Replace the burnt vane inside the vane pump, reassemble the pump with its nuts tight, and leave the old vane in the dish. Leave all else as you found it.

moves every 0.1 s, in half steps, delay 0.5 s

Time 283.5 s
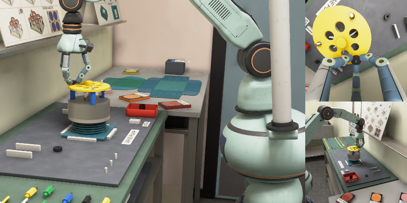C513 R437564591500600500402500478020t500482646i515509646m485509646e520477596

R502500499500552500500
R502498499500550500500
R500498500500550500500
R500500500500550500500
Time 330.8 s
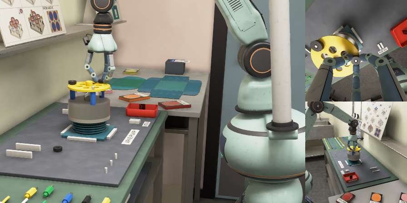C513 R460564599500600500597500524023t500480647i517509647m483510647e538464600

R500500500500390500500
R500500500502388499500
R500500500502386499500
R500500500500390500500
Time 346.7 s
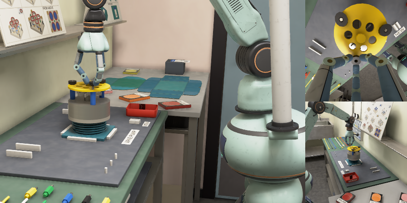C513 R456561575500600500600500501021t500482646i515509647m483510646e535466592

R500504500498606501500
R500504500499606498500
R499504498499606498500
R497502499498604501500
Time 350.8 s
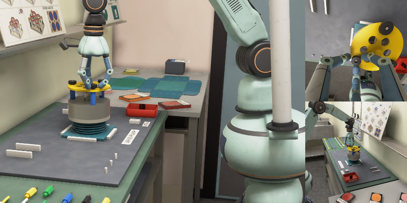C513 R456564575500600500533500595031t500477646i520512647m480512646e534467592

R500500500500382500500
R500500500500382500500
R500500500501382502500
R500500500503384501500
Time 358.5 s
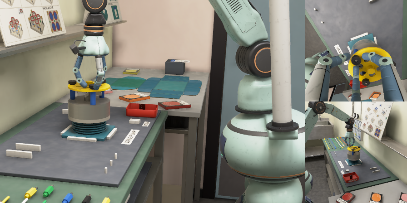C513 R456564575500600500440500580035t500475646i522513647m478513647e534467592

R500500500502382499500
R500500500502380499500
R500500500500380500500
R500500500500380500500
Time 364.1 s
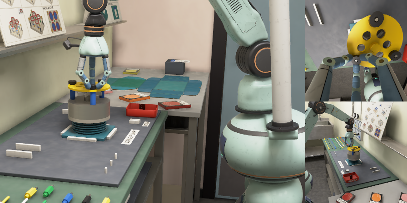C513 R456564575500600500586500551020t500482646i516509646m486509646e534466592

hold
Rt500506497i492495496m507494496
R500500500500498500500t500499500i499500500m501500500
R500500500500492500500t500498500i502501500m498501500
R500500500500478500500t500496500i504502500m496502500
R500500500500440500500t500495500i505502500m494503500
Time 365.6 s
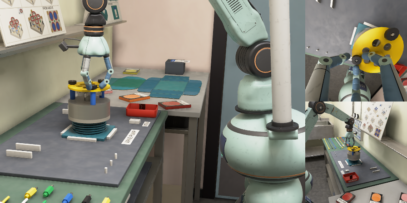C513 R456564575500600500525500597034t500475646i522512647m479512647e534467592

R500500500500382500500
R498500501503382501500
R500500500503382501500
R500500500502380499500
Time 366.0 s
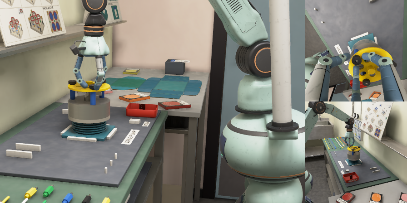C513 R456564575500600500440500580034t500475646i522513647m478513647e534467592

R500500500502382499500
R500500500500382500500
R500500500500382500500
R500500500502382499500
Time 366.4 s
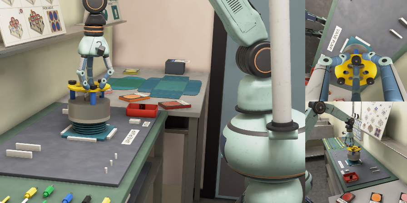C513 R456564575500600500400500504034t500475646i522513647m478513647e534467592

R500500500502382499500
R500500500502382499500
R500500500501382502500
R500500500501380502500
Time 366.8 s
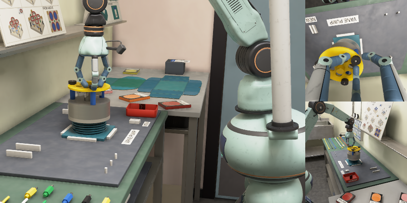C513 R456564575500600500444500417034t500475646i522513647m478513647e534466592

R500500500502380499500
R500500500502382499500
R500500500500382500500
R500500500500390500500
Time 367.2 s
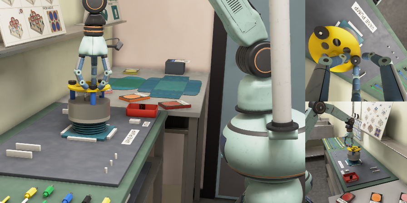C513 R456564575500600500518500402034t500475646i522513647m478513647e534467592

R500500500501430502500
R500500500501476502500
hold
hold
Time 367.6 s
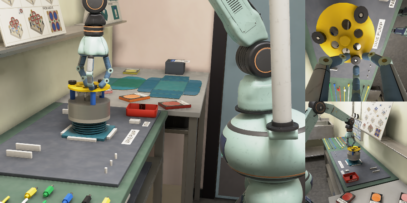C513 R456564575500600500593500463034t500475646i522513647m478513647e534467592

Rt500505500i495497500m504497500
hold
R499500503i495497500m504498500
R499500503500502500500t500505500i495497500m505498500
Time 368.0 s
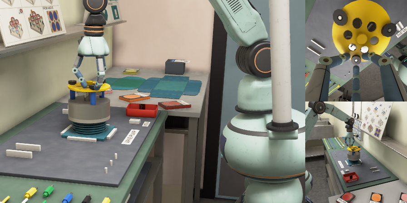C513 R456564575499600500600501505034t500475646i522513647m478513647e534466592

R500500500500506500500i495497500m504498500
R499500498500518500500t500501500i498499499m501500500
R500500500499556498500t500505497i491495495m508495496
R500502500499596498500t500511494i483491490m515491491
R500502500500616500500t500512494i483491490m515490491
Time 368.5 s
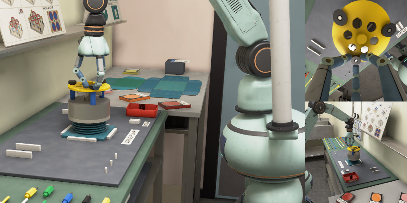C513 R456564575499600500600501504025t500479646i518510647m482510647e534466592

R500500500498618501500t500513494i482491489m516490490
R500498500498618501500t500514493i480490488m518489489
R500498500500620500500i479490488m519489489
R500498500500620500500
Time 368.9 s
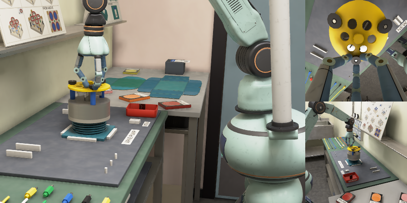C513 R456564575500600500596500474022t500481646i516509647m484510647e534467592

R500498500498618501500
R500498500498620501500
R500498500497618499500
R500498500497618499500
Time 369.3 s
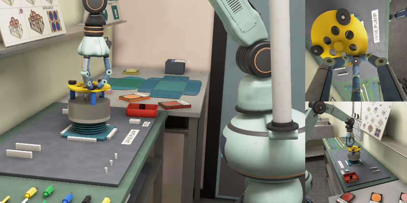C513 R456564575500600500540500408020t500482646i515508646m484509646e534467592

R500498500498620501500
R500498500500620500500
R500498500500616500500
R500498500498590501500
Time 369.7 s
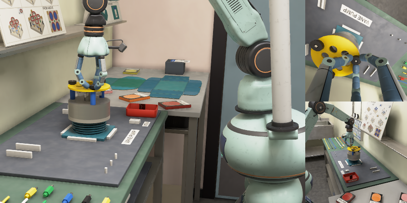C513 R456564575500600500453500412020t500482646i515508646m484509646e534467592

R500498500498566501500
R501498502500552500500
R500498500500550500500
R500498500498550501500
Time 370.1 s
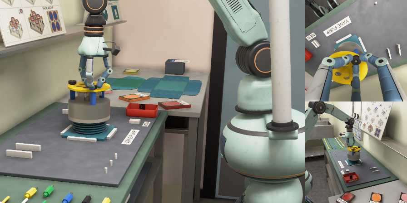C513 R456564575500600500404500471020t500482645i515508646m484509646e534467592

R501498502498550501500
R500498500500550500500
R500498500500550500500
R502498499500550500500
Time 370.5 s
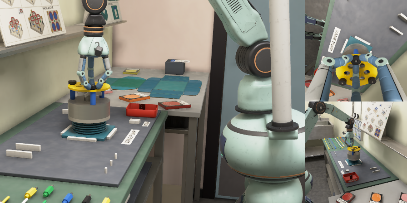C513 R456565575500600500404500527020t500482646i515508646m484509646e534467592

R502498499500550500500
R500498500500550500500
R500498500498550501500
R500498500498552501500
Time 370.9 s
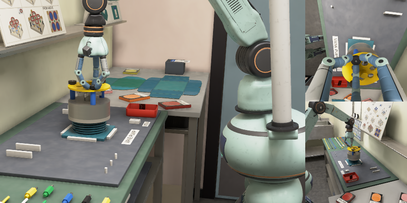C513 R456565575500600500421500561020t500482646i515508646m484509646e534467592

R502498499500550500500
R502498499500550500500
R500498500500550500500i478491488m520490489
R500498500500550500500
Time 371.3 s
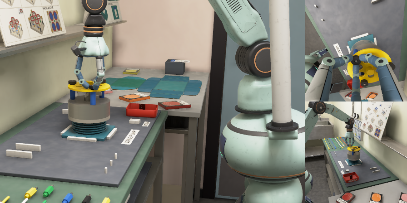C513 R456565575500600500453500588020t500482645i515508646m484509646e534467592

R502498499498550501500
R502498499498550501500
R500498500500550500500
R500500500500550500500
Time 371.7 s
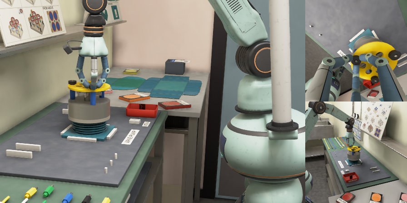C513 R456565575500600500490500600020t500482645i515508646m484509646e534467592

R502498499500550500500
R502498499500552500500
R500500500500550500500
R502498499498550501500
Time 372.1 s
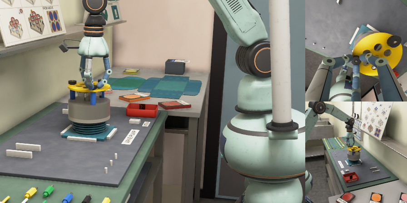C513 R456565575500600500528500596020t500483645i515509647m484509646e534467592

R502498499498550501500
R500498500500550500500
R500498500500548500500
R502498499500528500500
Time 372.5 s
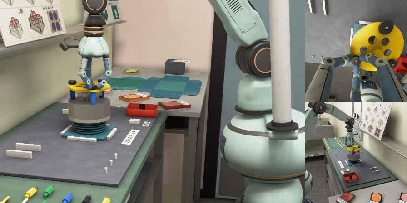C513 R456565575500600500558500581020t500483645i515509647m484509646e534467592

R502498499500510500500
hold
Ri477493487m518488488
Rt500510495i482493491m514491492
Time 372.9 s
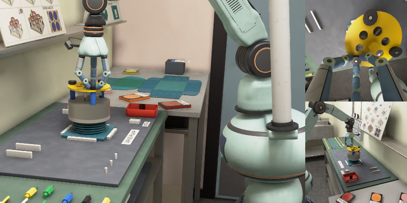C513 R456565575500600500584500554020t500483645i516509647m485510646e534467592

Rt500503499i494498498m505497498
Rt500499500i501500500m499501500
Rt500497500i503502500m497502500
R500500500500496500500t500496500i504503500m496503500
